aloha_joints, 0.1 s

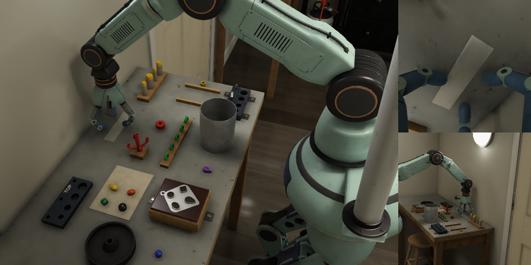R joints 0 51 74 0 48 0, 595 4 16, -1 0 -100, 100 2 -1, 52, tips 0 -34 135, 29 17 134, -29 17 134. Torso joints 280. Base. Camera 91 719 783, 22 -68 -69, -95 -32 1
[-0.008, 0.886, 1.286, -0.006, 0.846, -0.005, 0.36, 0.000, -0.034, 0.135, 0.029, 0.017, 0.134, -0.029, 0.017, 0.134, 0.280, 0.000, 0.000, 0.000]

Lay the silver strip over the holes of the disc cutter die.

[-0.009, 0.896, 1.292, -0.007, 0.824, -0.004, 0.36, 0.000, -0.034, 0.135, 0.029, 0.017, 0.135, -0.029, 0.017, 0.135, 0.280, 0.000, 0.000, 0.000]
